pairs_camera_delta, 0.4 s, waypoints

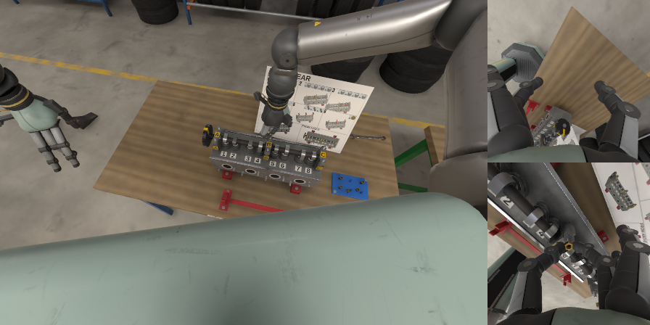R 99 -107 682, 1 44 90, 72 -62 30, 8, tips 0 -14 145, 23 79 145, 0 12 146, -23 81 144. L -505 -73 554, -1 44 90, -30 -86 42, 83, tips 0 52 145, 23 -102 130, 0 -49 146, -23 -102 129. Base. Camera 780, 0 -44 -90

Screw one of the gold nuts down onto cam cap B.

R: position x=+1 y=+4 z=+8 grip=-8 thumb thumb_x=+0 thumb_y=+6 thumb_z=-3 index index_x=+0 index_y=+0 index_z=+0 middle middle_x=+0 middle_y=-10 middle_z=-4 ring ring_x=+0 ring_y=+0 ring_z=+0 | L: position x=+0 y=+0 z=+0 rotation rx=+0.0 ry=-0.1 rz=+0.0 grip=+1 thumb thumb_x=+0 thumb_y=+0 thumb_z=+0 index index_x=+0 index_y=+0 index_z=+0 middle middle_x=+0 middle_y=+0 middle_z=+0 ring ring_x=+0 ring_y=+1 ring_z=+1 | base forward=+0 left=+0 turn_left=+0.0
